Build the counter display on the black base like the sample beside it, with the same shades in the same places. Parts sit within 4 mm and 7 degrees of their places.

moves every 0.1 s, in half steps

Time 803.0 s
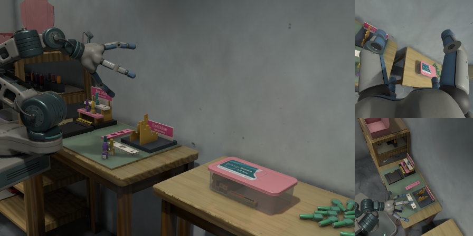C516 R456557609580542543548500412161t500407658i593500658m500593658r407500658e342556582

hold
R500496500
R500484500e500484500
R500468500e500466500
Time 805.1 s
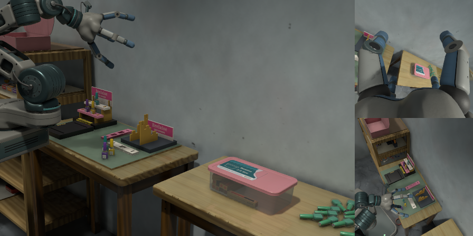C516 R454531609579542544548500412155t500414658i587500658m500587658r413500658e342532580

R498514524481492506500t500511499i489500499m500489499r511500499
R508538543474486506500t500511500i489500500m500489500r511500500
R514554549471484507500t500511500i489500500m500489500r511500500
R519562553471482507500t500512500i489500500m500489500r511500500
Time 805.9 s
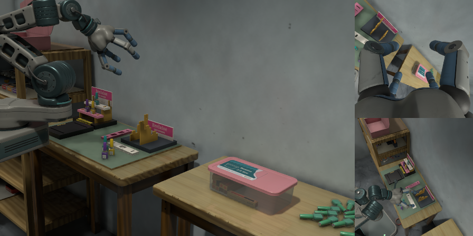C516 R458547624568561540564478426104t500440658i563500658m500563658r437500658e348526595

R503510506496496503500t500512500i489500500m500489500r511500500
R504510509497498501500t500512500i488500500m500488500r512500500
R502510508496498500500t500512500i488500500m500488500r512500500e503496520
R502510508495496502500t500513500i487500500m500487500r513500500e509492542
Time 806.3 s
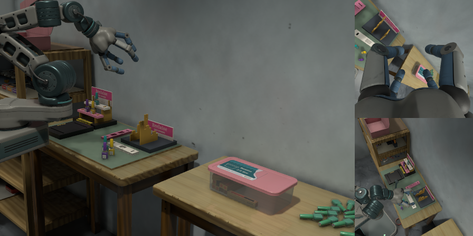C516 R458550625566563540566476428076t500455658i550500658m500550658r450500658e349525598

R504510509495496502500t500513500i487500500m500487500r513500500e518490562
R506510510496496503500t500512500i487500500m500487500r513500500e526488573
R506512510496496503500t500506500i487500500m500487500r513500500e545488602
R504512509495496502500t500503500i494500500m500494500r506500500e572488631
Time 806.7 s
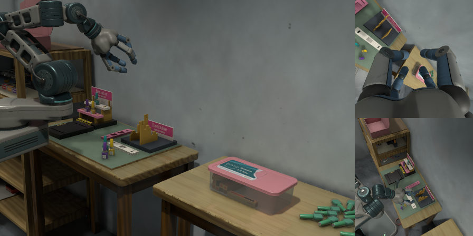C516 R459552627565566539568475431045t500471658i535500658m500535658r465500658e355523614

R504510509496496503500t500502499i498500499m500498499r502500499e597484635
R508510511496496503500t500501500i497500500m500497500r503500500e599466615
R508512511496494503500e575448591
R500514512496494503500e533446552
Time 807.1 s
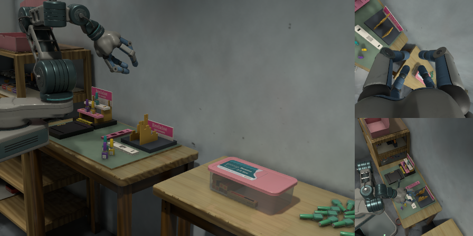C516 R460555630563568538570473434037t500473658i528500658m500528658r472500658e372517639

R500514509495494502500i499500500m500499500r501500500e482464508
R503514506495496502500
R506514510495496502500
R505516512495496502500
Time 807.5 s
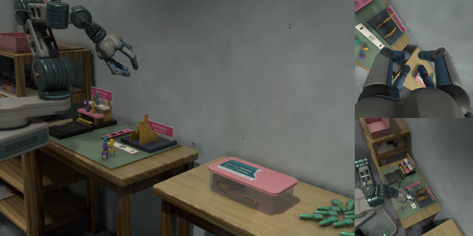C516 R460558632560570539573471438036t500472658i527500658m500527658r473500658e367511638

R505516512495496502500
R505514512492496502500
R509526521489492503500
R516548538483484507500
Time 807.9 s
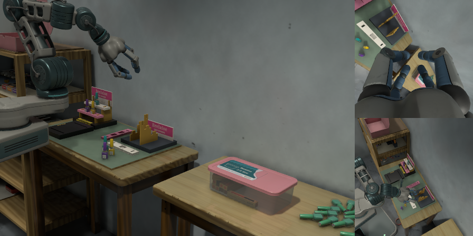C516 R462562635557573538577470443036t500472658i527500658m500527658r473500658e361507630

R520566552477478508500
R520570554475476509500
R520568554475474509500
R522568555476474510500
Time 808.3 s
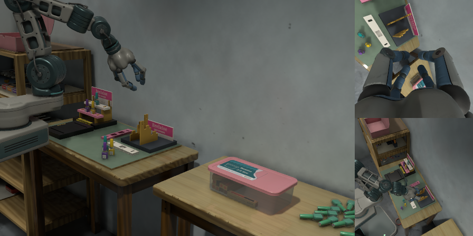C516 R466577646545583534587467463036t500472658i527500658m500527658r473500658e370499619

R522570555479474509500
R522572555481472510500
R522574555483472511500
R523580554485474510500
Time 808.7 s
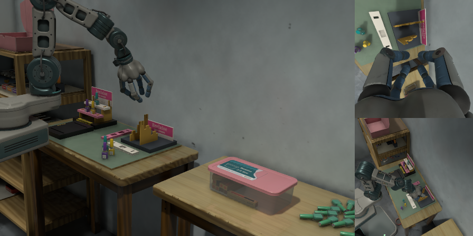C516 R470592658532590529595471486036t500472658i527500658m500527658r473500658e390497621

R520578547486476508500
R516574538490482506500
R513558526495488504500
R507538513
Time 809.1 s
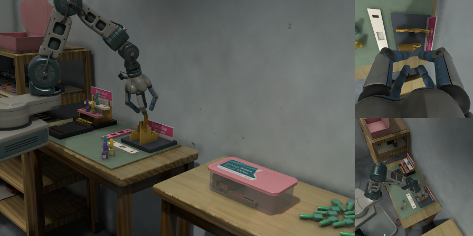C516 R473608666523594525597476502036t500472658i527500658m500527658r473500658e406501628

R504520505
hold
R500504500500500500500
hold
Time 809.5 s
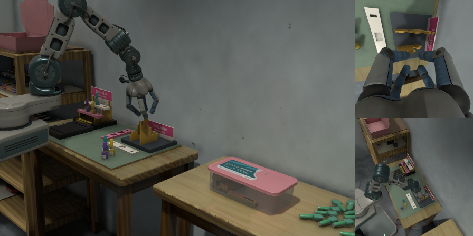C516 R473611667523594525597476502036t500472658i527500658m500527658r473500658e409502629

hold
R502500501
R502512501
R502526501
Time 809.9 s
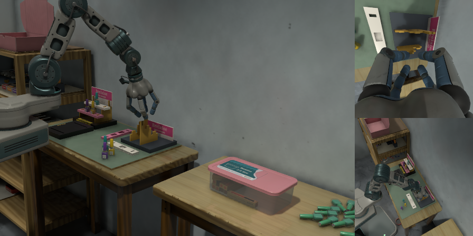C516 R474612667523594525597476502036t500472658i527500658m500527658r473500658e409502629

R500540500500502500500
R502550501
R504556505
R506556506
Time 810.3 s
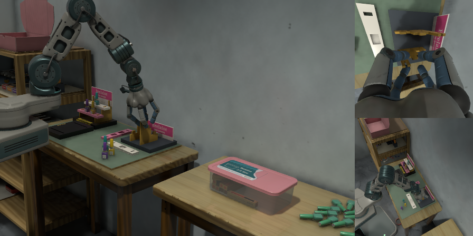C516 R474623667523594525597476502036t500472658i527500658m500527658r473500658e416506632

R506552506
R504544505
R505532503
R504520502
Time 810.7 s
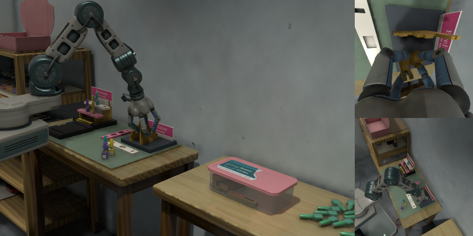C516 R475631668523594525597476502036t500472658i527500658m500527658r473500658e422511634

R502510501
hold
hold
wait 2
Rt500506500i494500500m500494500r506500500
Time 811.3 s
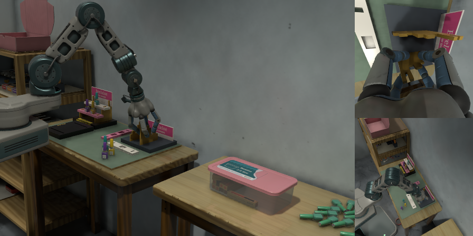C516 R475632668523594525597476502036t500473658i527500658m500527658r473500658e423512635

hold
Rt500506500i494500500m500494500r506500500
Rt500506500i494500500m500494500r506500500
Rt500506500i494500500m500494500r506500500
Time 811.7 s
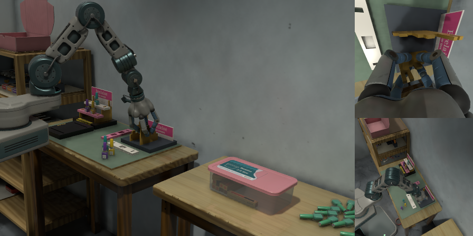C516 R475632668523594525597476501020t500481658i520500658m500520658r480500658e423512635

Rt500506500i494500500m500494500r506500500
Rt500506500i494500500m500494500r506500500
Rt500502499i494500499m500494499r506500499
Rt500503498i496500498m500495498r504500498
Rt500508496i490500494m500489494r511500494
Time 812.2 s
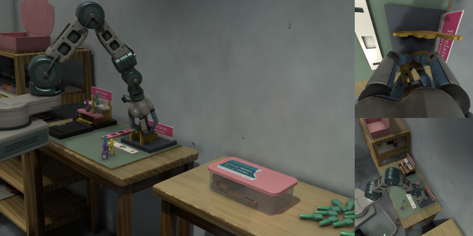C516 R475632668523594525597476501012t500485658i515500658m500515658r485500658e423512635

Rt500512494i484500490m500483490r517500490
Rt500513493i482500489m500481489r519500489
R500492500
R500476500
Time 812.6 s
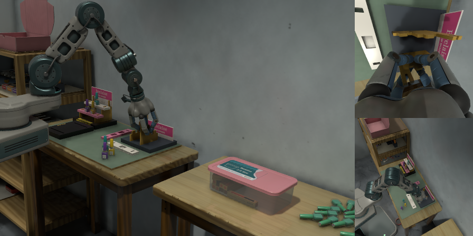C516 R475631668523594525597476501009t500487657i514500657m500514657r486500657e423511635

R497456501t500511494i483500491
R497438501
R497428501500498500500
R495422502
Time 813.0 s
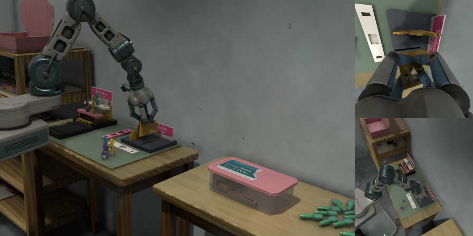C516 R475618668523594525597476502009t500486657i514500657m500514657r486500657e415506632

R487420502497494501500
R481418506497490501500
R467422510497484501500
R452428513495478502500
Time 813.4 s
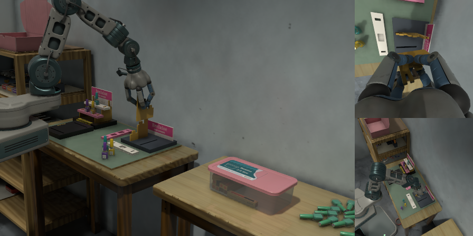C516 R471603669521594526597476509009t500486657i514500657m500514657r486500657e404500628

R436446517494472503500
R428472520494468503500
R422498521494464503500
R420514522494462503500
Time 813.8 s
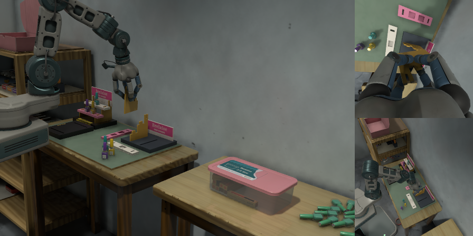C516 R454597674513596525591478535009t500486657i514500657m500514657r486500657e393498626

R420522522494462503500
R420524520496464503500
R420524520496464503500e474498511
R420524520496464503500e475500512
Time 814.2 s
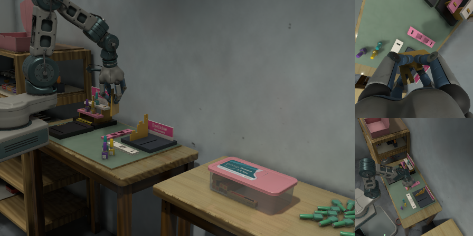C516 R439601677506597525581481556009t500486657i514500657m500514657r486500657e387497627

R420524520498464504500
R421524519500462504500
R421524519500462504500
R420524520501464503500
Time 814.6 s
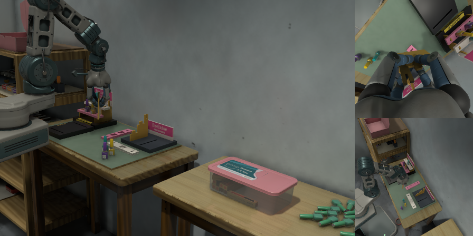C516 R420607682496597524561483578009t500486657i514500657m500514657r486500657e383497628

R420524520501464503500
R420524520501464503500
R420524520503464504500
R420524520504464505500
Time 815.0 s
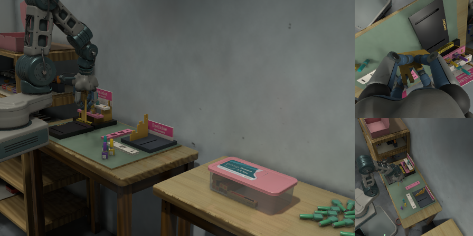C516 R403612686488597523539483591009t500486657i514500657m500514657r486500657e381497631

R421524519505464503500
R422524521505462503500
R420524520505464503500
R420526520507464504500
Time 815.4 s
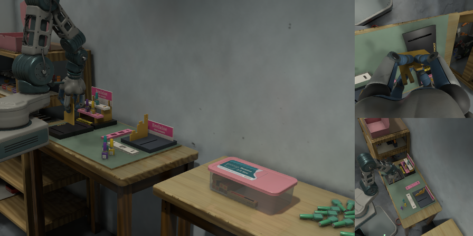C516 R386618690480595522514480597009t500486657i514500657m500514657r486500657e380498636

R426526519507466504500
R436528517505470503500
R455528512505480503500
R475524504504490502500
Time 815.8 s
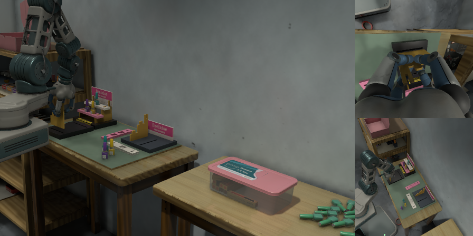C516 R373624693474594522496476597009t500486657i514500657m500514657r486500657e379500644

R493518501
R498510499
R500504500
hold
hold
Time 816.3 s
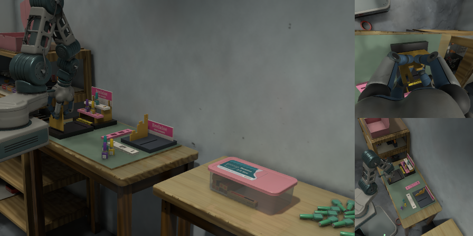C516 R373626693474594522495476597009t500486657i514500657m500514657r486500657e380501647

hold
R502502501501500498500
R501504503504500497500e488502505
R499506502e487504507
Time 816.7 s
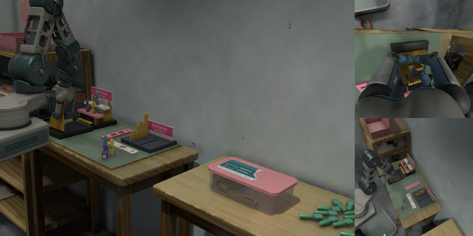C516 R373626694475594523495475597009t500486657i514500657m500514657r486500657e380501648

R499508502
R502510501
R502512501
R498510499501500498500
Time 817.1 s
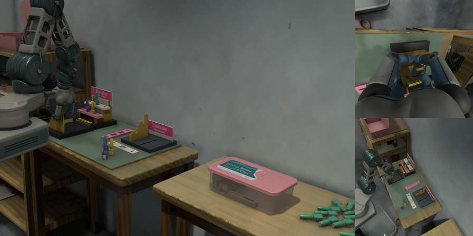C516 R373628694475594524495474597008t500487657i513500657m500514657r486500657e380502650

R498510499
R501510498t500510495i484499491m500482489r518499490
R502512501
R502512501
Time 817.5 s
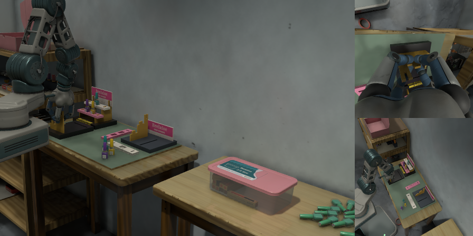C516 R373631694475594524495474596008t500487657i513500657m500513657r487500657e381503652

R500510500
R500508500
R500508500
hold
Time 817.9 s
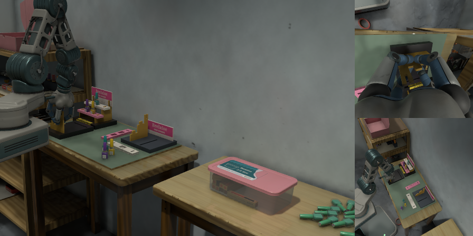C516 R373633694475594524495474597008t500487657i513500657m500513657r487500657e382505654

R500502500
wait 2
Rt500505498i492499496m500491496r509499496
Rt500500499i499500500m500501500r499500500
Rt500498500i502500500m500502500r498500500
Rt500496500i504500500m500504500r496500500
R500500500t500490500i511500499m500510499r490500499
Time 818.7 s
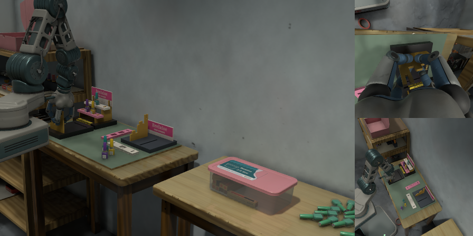C516 R373633694476594524495474596015t500483657i516500657m500517657r483500657e382505654

Rt500488500i512500499m500511499r489500499
Rt500492500i509500500m500509500r491500500
Rt500497501i503500501m500503501r497500501
hold
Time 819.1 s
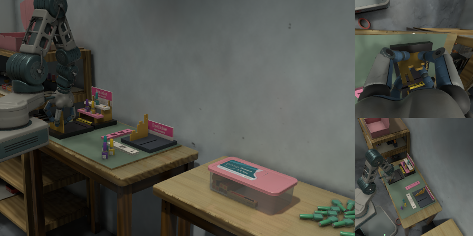C516 R373633694476594524495474596034t500474657i526500657m500526657r474500657e382505654

Rt500501500
hold
hold
hold
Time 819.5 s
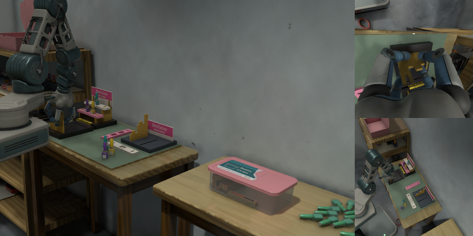C516 R373633694476594524495474596032t500475657i526500658m500526658r474500658e382505654

hold
hold
hold
R502486496t500498501i502500500m500502500r498500500
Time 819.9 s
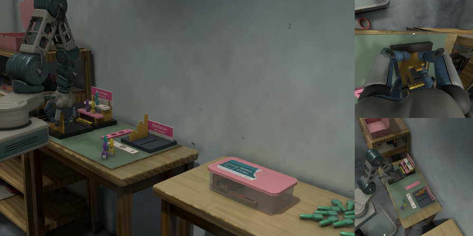C516 R373632694476594524495474596032t500475657i526500658m500526658r474500658e382505654

R505468496
R506450494t500498500
R508440493e461474442
R512434491e454478438
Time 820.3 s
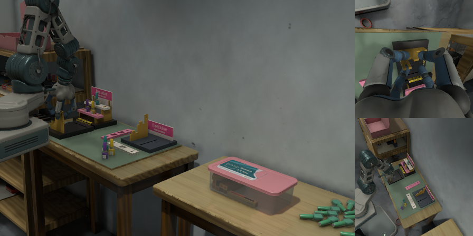C516 R375622692476594524495474596036t500472657i527500658m500527658r473500658e377500644

R515432490500496500500e452482442
R530434491500490496500e457488449
R546438491503482490500e464492462
R565452490506472485500e486496476
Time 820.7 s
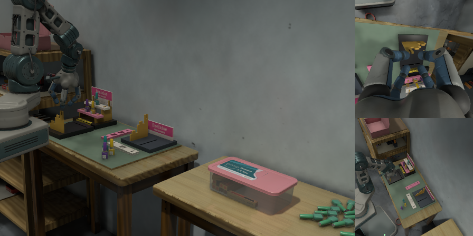C516 R382608690478595524485473595036t500472657i528500658m500527658r473500658e368497633

R582470488506464481500e508498489
R595490488505460478500
R601502491504456475500
R603510490504452472500
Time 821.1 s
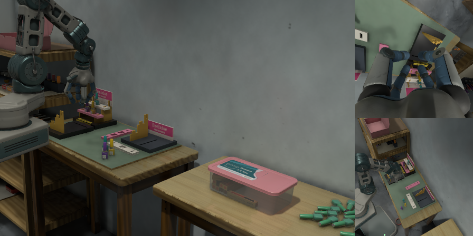C516 R402606688487597523453474584036t500472657i528500658m500527658r473500658e373497632

R605514491504450472500
R603516490503450474500
R603516490501452473500
R605516491499452472500
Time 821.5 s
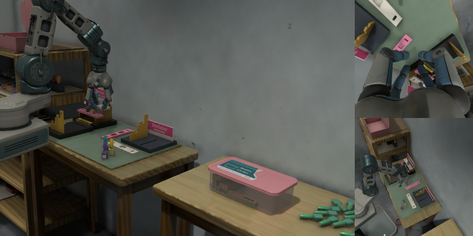C516 R424610686497598521422485561036t500472657i528500658m500527658r473500658e385498635

R605514491499450472500
R605514491498450474500
R603516490496450475500
R601516491494452474500
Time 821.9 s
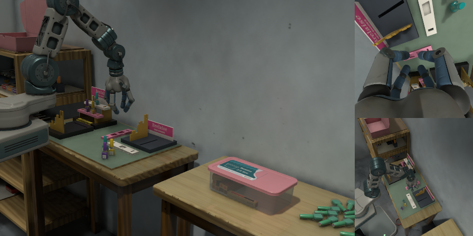C516 R447613684507598520404502529036t500472657i528500658m500527658r473500658e398501637

R598518492494454474500
R586518492494460478500
R572518494493466483500
R548516496496478486500
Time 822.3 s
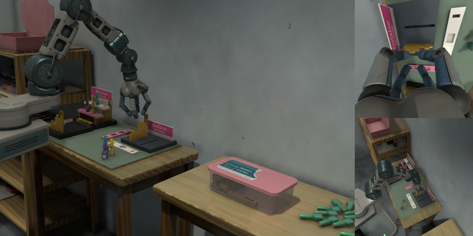C516 R464617683516597518401516501036t500472657i528500658m500527658r473500658e409505639

R525514500499488493500
R512508500
R504504500501498498500
hold
